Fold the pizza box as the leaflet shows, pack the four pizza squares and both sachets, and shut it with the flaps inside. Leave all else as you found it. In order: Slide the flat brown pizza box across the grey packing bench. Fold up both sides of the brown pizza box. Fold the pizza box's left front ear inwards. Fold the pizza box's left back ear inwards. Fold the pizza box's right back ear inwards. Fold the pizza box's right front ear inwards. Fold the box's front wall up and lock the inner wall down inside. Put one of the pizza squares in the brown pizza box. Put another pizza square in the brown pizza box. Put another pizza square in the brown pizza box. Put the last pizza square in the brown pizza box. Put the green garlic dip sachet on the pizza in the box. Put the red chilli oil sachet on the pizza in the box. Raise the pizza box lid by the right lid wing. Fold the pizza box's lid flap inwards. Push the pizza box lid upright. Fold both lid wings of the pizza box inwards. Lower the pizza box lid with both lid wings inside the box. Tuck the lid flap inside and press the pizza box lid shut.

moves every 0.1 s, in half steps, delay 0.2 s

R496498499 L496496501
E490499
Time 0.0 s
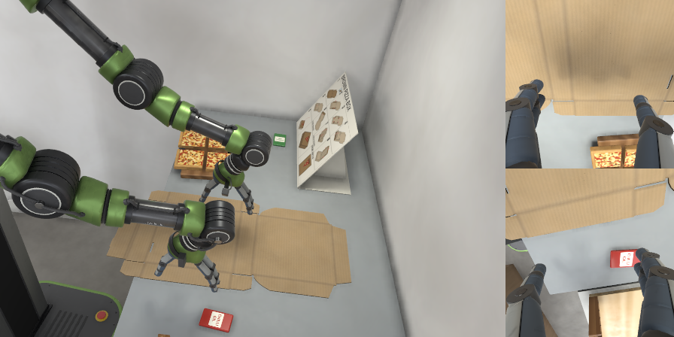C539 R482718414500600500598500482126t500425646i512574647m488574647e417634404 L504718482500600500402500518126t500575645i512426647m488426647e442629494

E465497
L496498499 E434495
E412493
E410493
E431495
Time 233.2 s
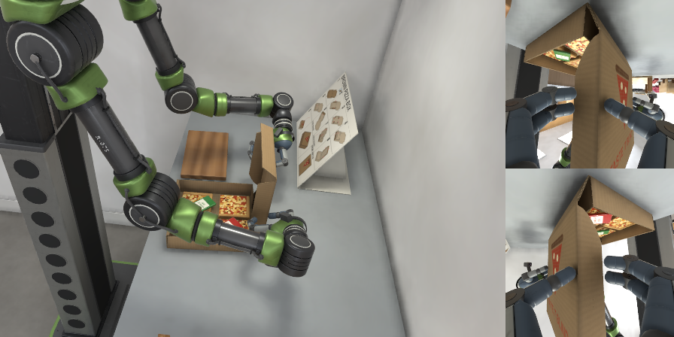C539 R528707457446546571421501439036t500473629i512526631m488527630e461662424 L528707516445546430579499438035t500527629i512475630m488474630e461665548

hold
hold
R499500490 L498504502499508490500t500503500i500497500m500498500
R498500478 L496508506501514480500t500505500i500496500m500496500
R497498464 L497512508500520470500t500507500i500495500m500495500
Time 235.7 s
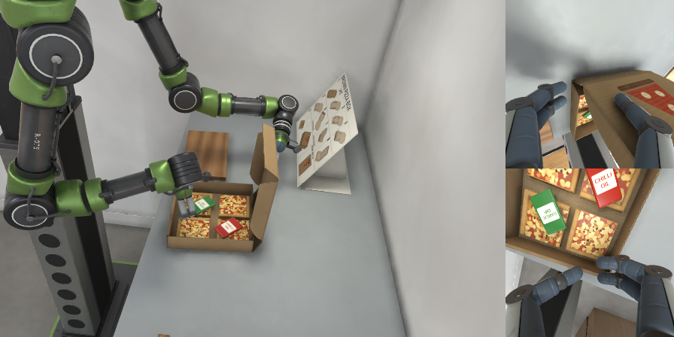C539 R471716472513599504550497414017t500483629i512517630m488517630e394664416 L535720518474584452505452412067t500544647i512460647m488460647e465664547

R463522543480428445500t500502500i500498499m500498500 L501512460499506490500t500506499i500492500m500492500
R469522538480428447500t500504498i500497498m500496499 L501510456499504492500t500512498i500489499m500489499
R473524536480426447500t500501500i500499500m500498500 L499508454500504494500t500509499i500495500m500495500
R476524532482426447500t500499501 L498506450500502496500t500516499i500489500m500489500
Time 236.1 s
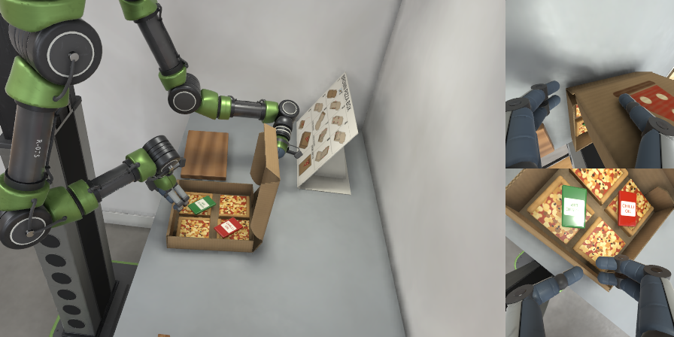C539 R466719479541591502574468441015t500484629i512516630m488516630e399662402 L536722513477585453497452413089t500554646i512447647m488447647e465664545

R480526530482426447500 L498506448t500509499i500496500m500496500
R484526525484426447500 L498506442t500513498i500492499m500492499
R490526523484426447500 L498504440500500498500m500494500
R491526519486424449500 L499502454i500495500
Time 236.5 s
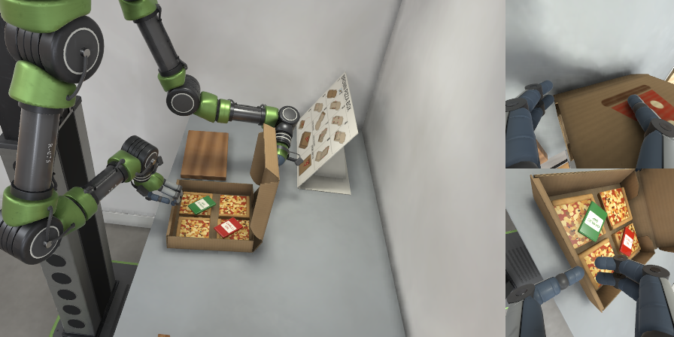C539 R463723485563577515577441478014t500484629i512515630m488515630e408660393 L536723505478586454495452413112t500568645i512439647m488439647e465664543

R495528516486424449500 L498500474t500502500m500498500
R499528514488424449500 Lt500499501
R501526514490428451500 Lt500497501
R501520508493448464500 Lt500496501
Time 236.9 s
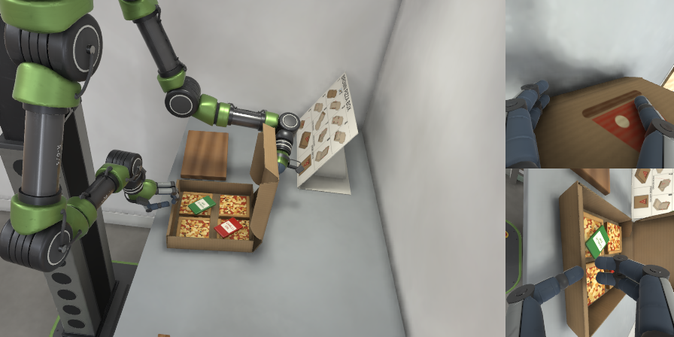C539 R462727488571559538559420513014t500484629i512515630m488515630e414659388 L536724498479586454495452412126t500575644i512433647m488433647e464664541

R498510504497470480500t500501500 Lt500496501
Lt500496501
Rt500500501 Lt500496501
Lt500496501
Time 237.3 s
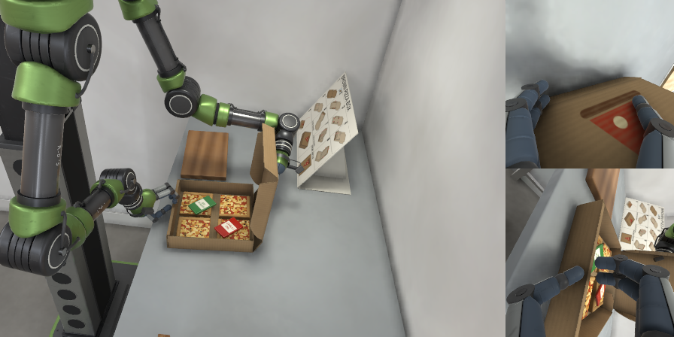C539 R462729490568547556537412529014t500484629i512515630m488515630e413657385 L536724498479586454495452413122t500572645i512433647m488433647e464664541

Lt500497501
Lt500497501
R500502502 Lt500498501
R504510502 L496498502500500496500
R506520502 L496498502500500494500
R506524502
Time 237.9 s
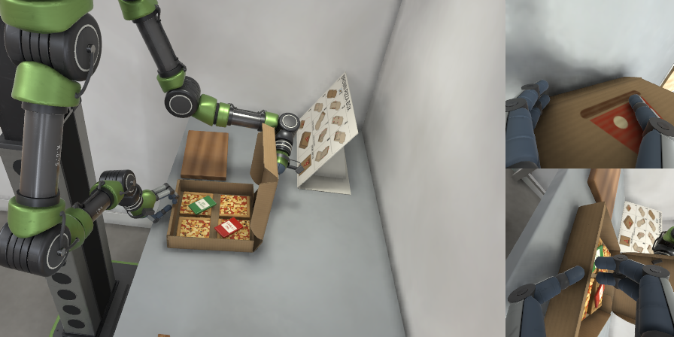C539 R462730490568547556536412530013t500485629i512515630m488515630e413657386 L536724498479586454495452413118t500568646i512433647m488433647e464664541

R502524502t500499501 L494498502498502494500
L484496501495504488500
R500512500 L472496500494506478500t500500499
Rm500495500 L462496499492510471500
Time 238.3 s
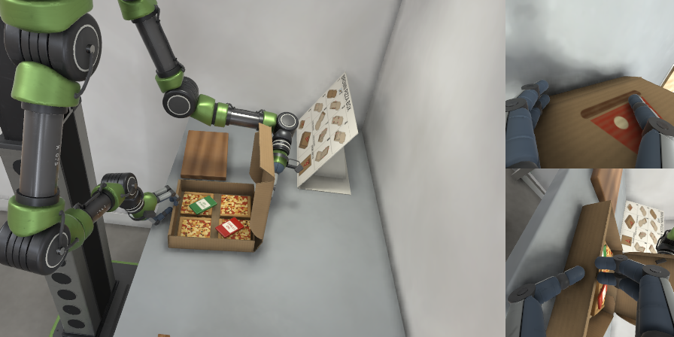C539 R463732490568547556536411529015t500484630i512515630m488518630e413658387 L535723498482586453494451413118t500567646i512433647m488433647e462665541

R500508500498500500500m500494500 L458496499492512469500
Rt500502499m500498499 L456498499494514470500
Rt500504497i500498499m500496498 L460500499498514474500t500501500
Rt500506497i500497499m500495498 L470500500501512482500
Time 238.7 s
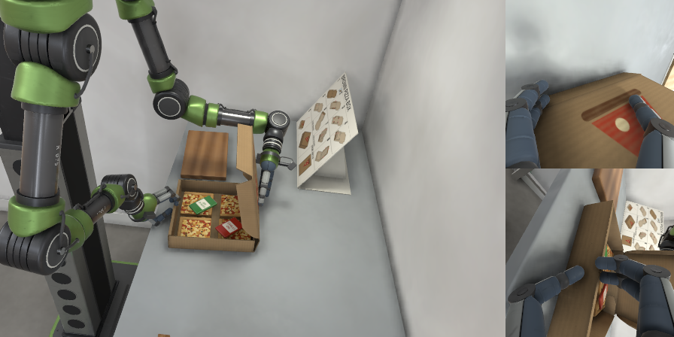C539 R463733490568546557536411530016t500484630i512515630m488519631e413658387 L530723498492586450482450415118t500568645i512433647m488433647e452668542

Ri500497499
L492500501
hold
Rt500501499 Lt500500501
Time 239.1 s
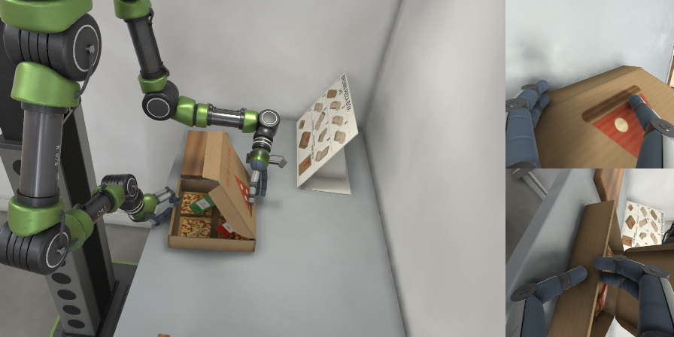C539 R463733490568547556536412530011t500488628i512513629m488520630e413658387 L526723497498587450472452417119t500568645i512433647m488432646e447669542

Ri500500501m500495499
R502504500t500499500i500501501m500496499 L496500500500500500500m500501500
R506504496500498500500 L494502500502502494500
R506504494t500499501 L492504499503506490500
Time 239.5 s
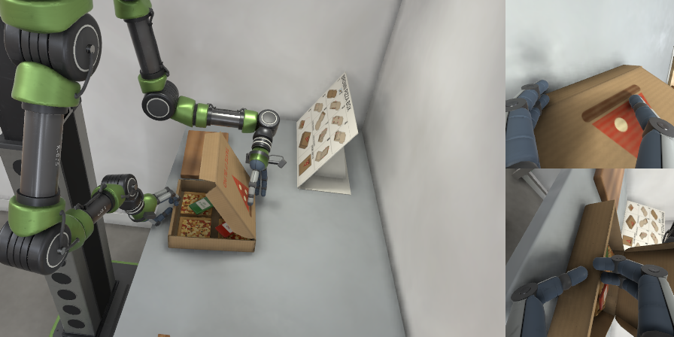C539 R463733490568547556536412530011t500489627i512512629m488520630e413658387 L526723497498587450472452417119t500568646i512433647m488432646e447669542

R506504494500498500500 L490504499503508486500
R504504496t500500501m500495499 L488506499505508486500t500501499
L488506499505508484500
R502500498 L486508499507508483500m500501501
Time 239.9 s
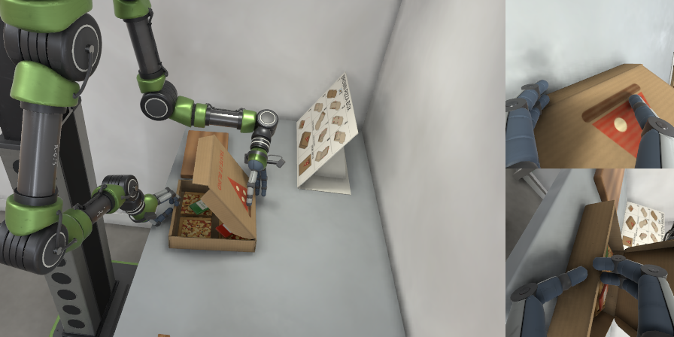C539 R463733490567547557535412531011t500488627i512512629m488520630e411658387 L526723497502587451466455417118t500568646i512433647m488432646e445669542

R502494496t500497501i500502501m500496500 L486508499507510485500
R500490496t500493502i500506501m500498500 L488508499507508487500
R498488496t500492502i500506501m500500501 L488508499507508489500
R486488497t500493502i500505501 L490508499507508491500
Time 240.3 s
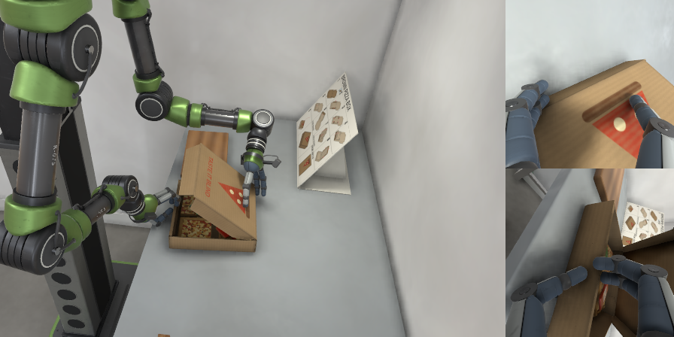C539 R464733489567547557535412531013t500487628i512513630m488519630e411657386 L524724497508588454459461418119t500569645i512433647m488432647e442670541

R468490498t500496501i500504501 L492506499506508494500t500499500
R452492504t500499500 L494506498506506496500m500502500
R445492512 L494506498506504496500
R453492521 L494506498506504494500
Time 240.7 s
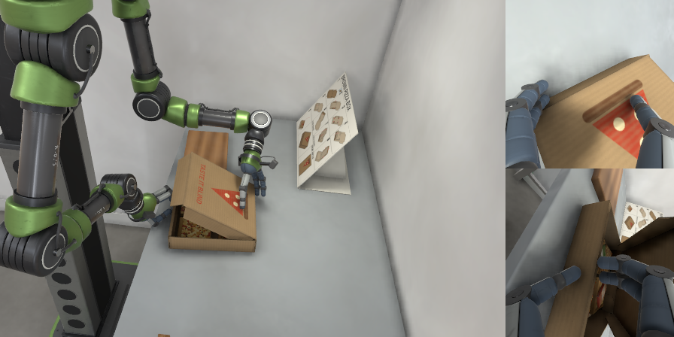C539 R462731489567547557536412531022t500479630i512519630m488519631e413657385 L524725497510589456455465418120t500569645i512433647m488432647e441670541

R468490530 L494506498507506491500
R482490529 L494506500507506491500
L494506500510506493500t500499501
L494504500
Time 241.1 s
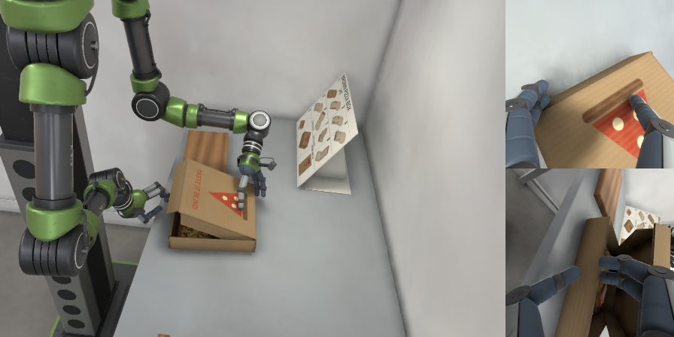C539 R455730492567547557535412531023t500479630i512520631m488519631e425658385 L523726497512591459451470418119t500569645i512433647m488433647e439670541

Lt500498501m500500501
hold
hold
Lm500501500
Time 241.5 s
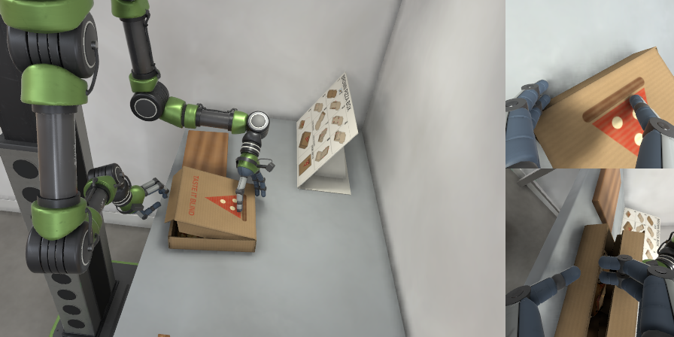C539 R454729494567547557536412531023t500479630i512520631m488519631e425658386 L523727497513592462449473418119t500569646i512433647m488433647e439670541

hold
R500496502
R512482503 L496502500502500498500
R524468504 L494502500
R530478504 Lt500498500
R530498504 L494502500502500498500
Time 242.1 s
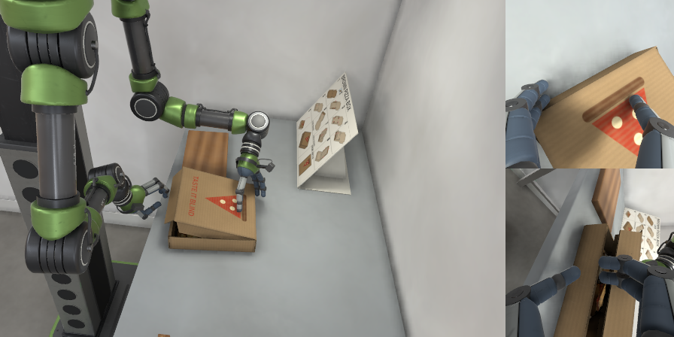C539 R455728494567547557536412531023t500479630i512520631m488519631e423658386 L523727497513592462449474418119t500569646i512433647m488433647e439670541

R528514502
R528518502 L496500500502500500500m500501500
R528514502m500501500
R524512500 L496500500502500500500
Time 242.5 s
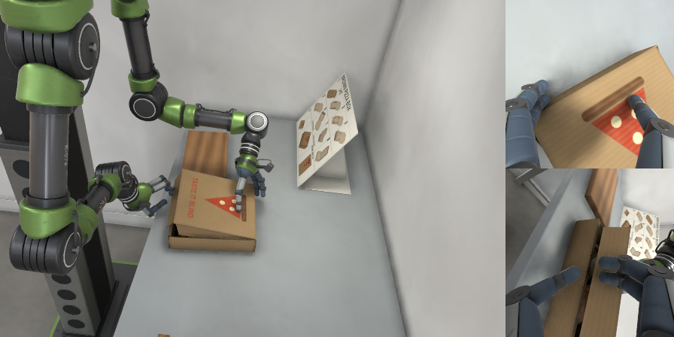C539 R460727494567547557536412531023t500479630i512520631m488519630e417659387 L522727497514592463448475418118t500568645i512433647m488432647e438670541

R516510501 Lt500500501
R508512501 L496504500504500500500
R502514502m500503502 L494504500t500501500m500505501
R498516502 L494506500506500500500m500506502
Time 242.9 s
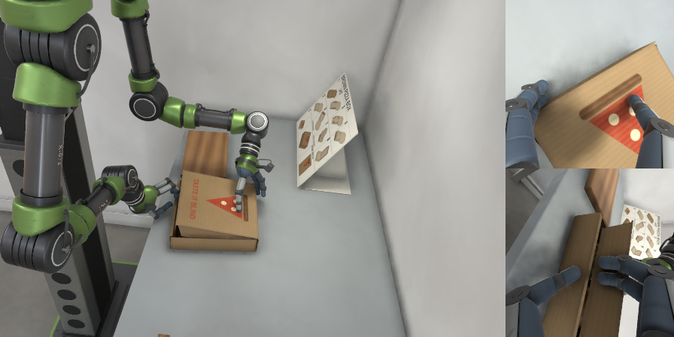C539 R463729494568546557535411531022t500479630i512520631m488517629e414659388 L522727497514592463447476418119t500567646i512433647m488429645e439670541

R496516502m500504503 L492506501506500498500m500507502
R492510501500500504500t500498500i500502500m500507503 L492506501508500497500
R479484491497502508500m500508503 Lm500507502
R468456478491504515500t500497500i500503500m500510503 L492506501508498497500m500507502
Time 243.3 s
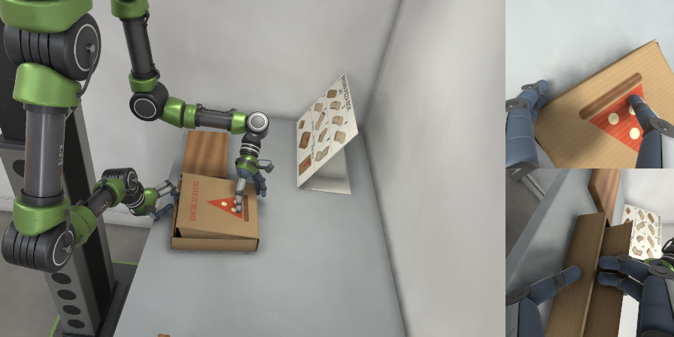C539 R463731494568546557534411531022t500479630i512520631m488517629e415659389 L522727497514593465447477419120t500568646i512433647m488430645e439670541

R478440470484508523500m500508502 Lm500507502
R494440466478512530500t500497500i500503500m500502499 L496504498506500498500m500506502
R512456477474514534500i500502500m500499498 L496504498504500498500
R523472486475514536500t500497500i500502500 L498504498504500498500t500497501m500504502
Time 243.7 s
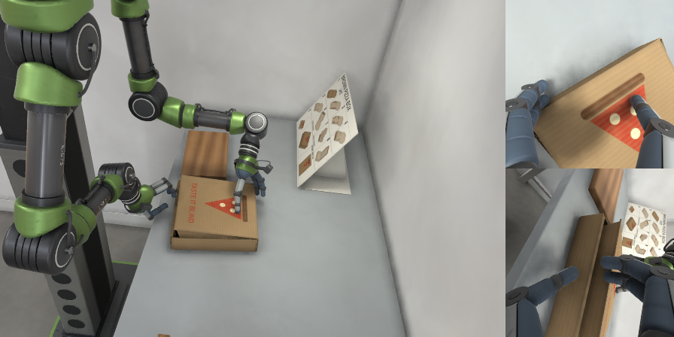C539 R459726491565554553543416534031t500476630i512523631m488527632e414658386 L522728497515593468446481418120t500570645i512433647m488434646e437670541

R528488494475514536500 L498504500
R528494498474512534500t500499500i500501500 L498502500t500497501
R522498498482510525500 Lm500503501
hold
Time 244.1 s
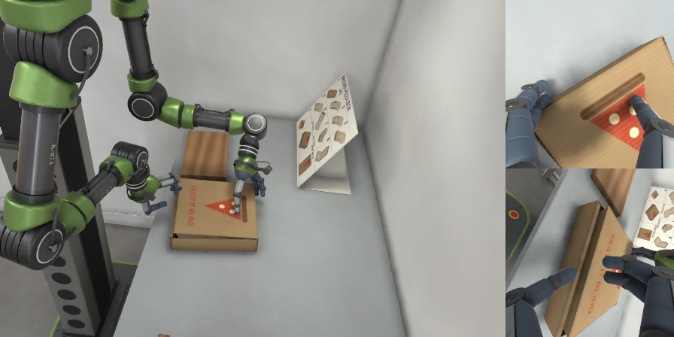C539 R463722488556573539560431541035t500473630i512525631m488525630e407662396 L522728497516594469446482418119t500570645i512433647m488434647e437670541

R504500500 Lt500496501
Lm500502501
hold
hold
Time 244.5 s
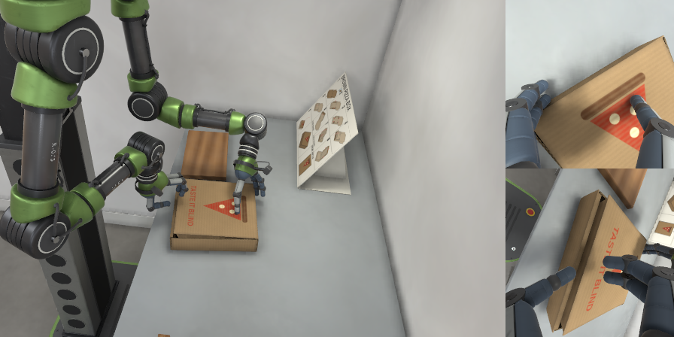C539 R465722487551580533567440543035t500473630i512525631m488525630e407663401 L522728497516594469446482418119t500569645i512433647m488434647e437670541

R500520496500496500500 Lm500503501
R503540492500494500500 Lm500503500
R503552490 Lt500496502
R502548494
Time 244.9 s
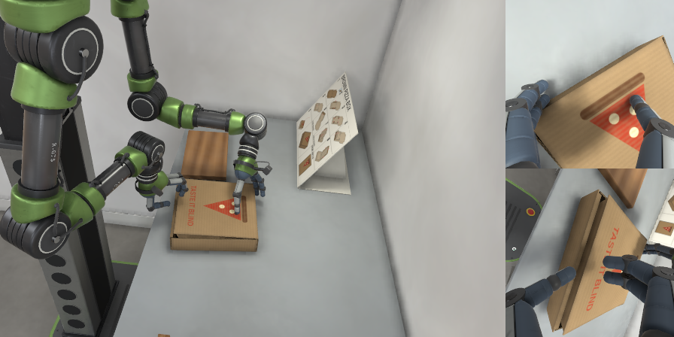C539 R465723487550580533567440543035t500473630i512525631m488525630e406663401 L522728497516594469446482418119t500569645i512433647m488433647e437670541

R500538498
R498530500 L500498500m500501500
R498522500 L504480502
R498514500 L508460503t500500501i500497500m500499501
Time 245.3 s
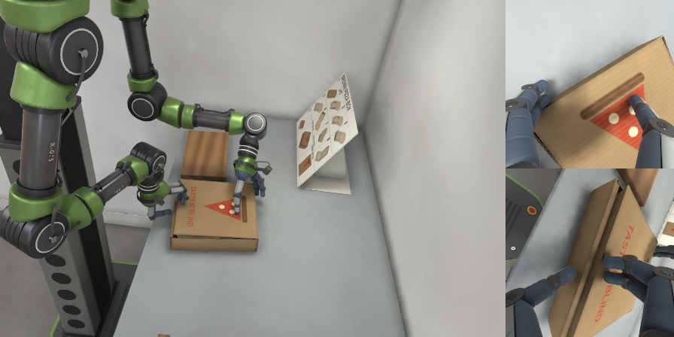C539 R466731486550580534566440544035t500473630i512525631m488525630e406663402 L522728497516594469446482418118t500568646i512433647m488434647e437670541

R498508500 L501440508t500503500m500498501
L489432513t500507499i500496500m500495500
L477430518
L473434518
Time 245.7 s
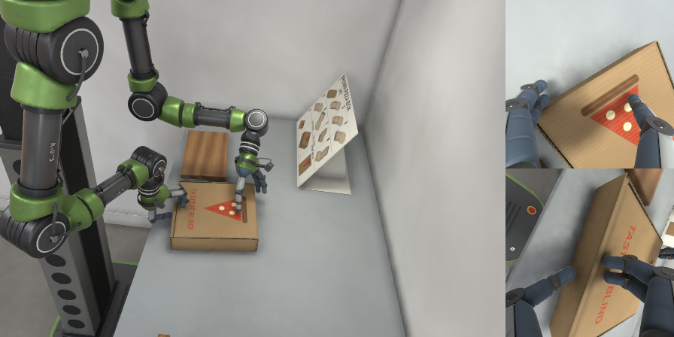C539 R466733486550580534566440544035t500473630i512525631m488525630e406663402 L522722497516594470446483418120t500568647i512430647m488432647e437670541

Rm500500501 L479452514t500501499
L487474509m500499500
hold
hold
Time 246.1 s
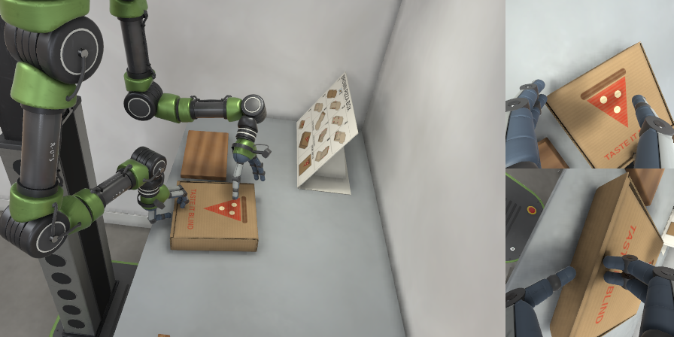C539 R465733486550580534566440544035t500473630i512525631m488525631e406663402 L519712500517594470446483417126t500573646i512428647m488429647e434670542

L498500500
hold
R496488498t500499500i500501500m500502500 L494490502t500502500i500498500m500498500
R490468495 L487470509
R489452487t500497500i500504500m500504500 L483462511
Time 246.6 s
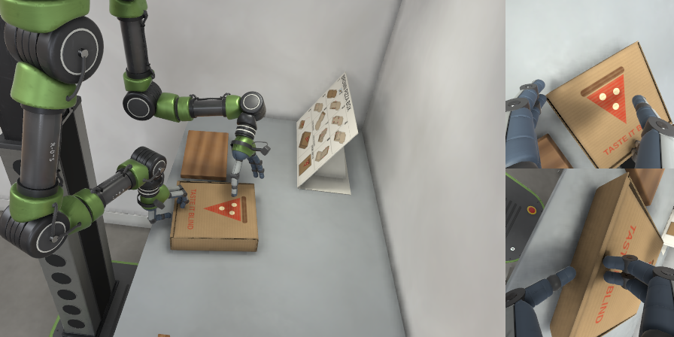C539 R465733486550580534566440544035t500473630i512525631m488525631e406663402 L518712500516594470446483417126t500573645i512428647m488428647e433670542

R493452480 L485470509
R496460472t500495500i500505500m500504500
R500466468
R502470468t500495503i500505503m500505503
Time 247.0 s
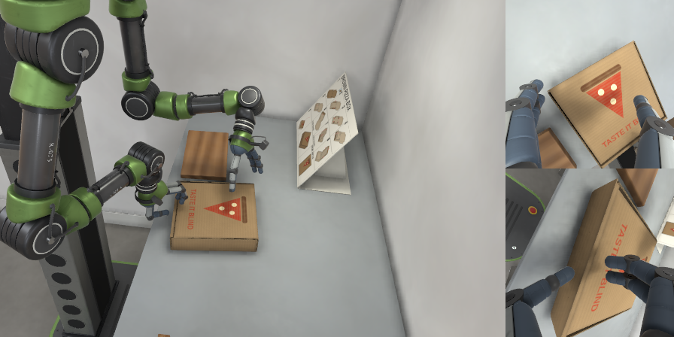C539 R464727484550580534566440544041t500470630i512529631m488529631e404662399 L516707502516594470446483417126t500575645i512426647m488426647e432670542

R504470468
R504470468t500495506i500505506m500505506
R502470468
R501470466t500495506i500505506m500505506
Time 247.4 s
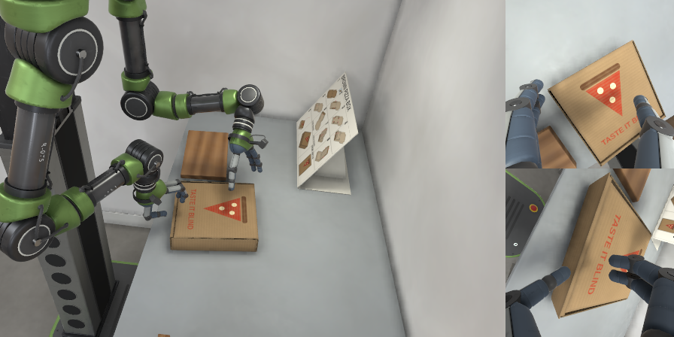C539 R465722479550580534566440544052t500465632i512534634m488534634e399660397 L516707502516594470446483417126t500575645i512426647m488426647e432670542

R502470468
R501470466t500495506i500505506m500505506
R502470468t500497505i500503505
R502470468t500495505i500504505m500504505
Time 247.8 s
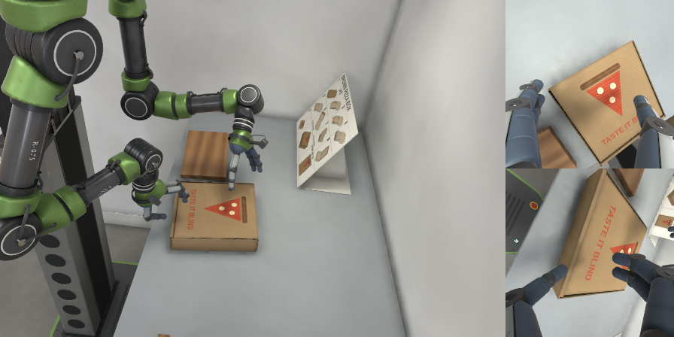C539 R465717473550580534566440544064t500459639i512540640m488540641e393658396 L516707502516594470446483417126t500575645i512426647m488426647e432670542

R502470468
R502468468t500496502i500504502m500504502
R501470466t500497501
R502474472
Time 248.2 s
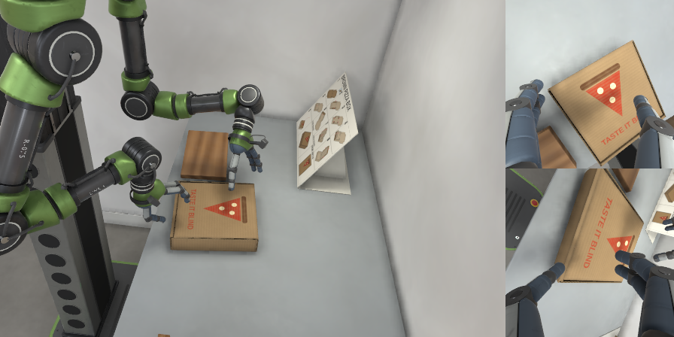C539 R466712468550580534566440544074t500454645i512545646m488545646e387656397 L516707502516594470446483418126t500575645i512426647m488426647e432670542

hold
hold
hold
hold
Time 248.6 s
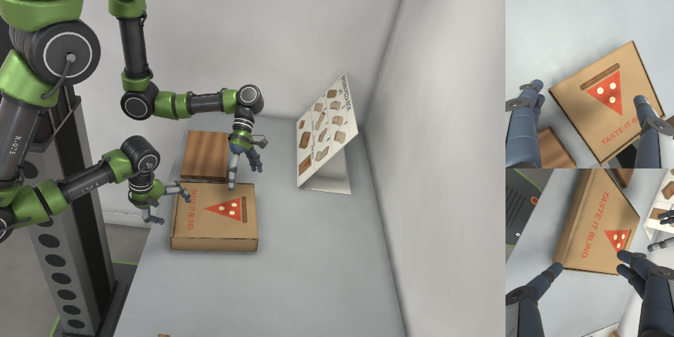C539 R466708464550580534566440544079t500451645i512547646m488547647e382654399 L516707502516594470446483417126t500575645i512426647m488426647e432670542

hold
hold
hold
hold
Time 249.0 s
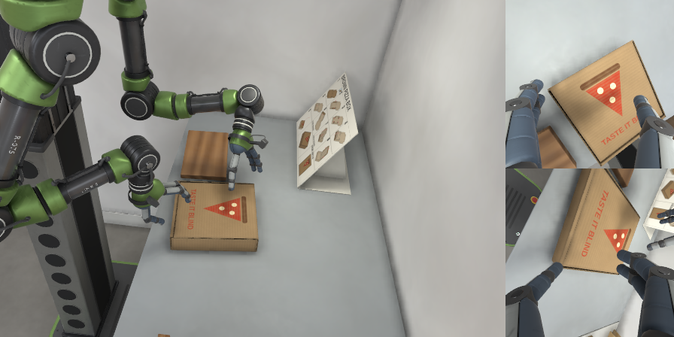C539 R466708464550580534566440544079t500451645i512547647m488547647e383654399 L516707502516594470446483417126t500575645i512426647m488426647e432670542

hold
hold
hold
hold
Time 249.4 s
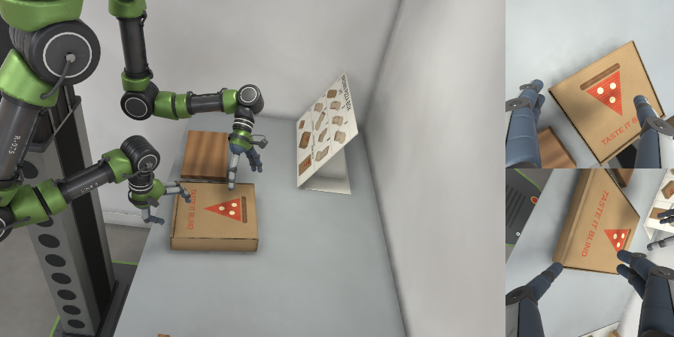C539 R466708464550580534566440544079t500451645i512547647m488547647e383654399 L516707502516594470446483417126t500575645i512426647m488426647e432670542

done
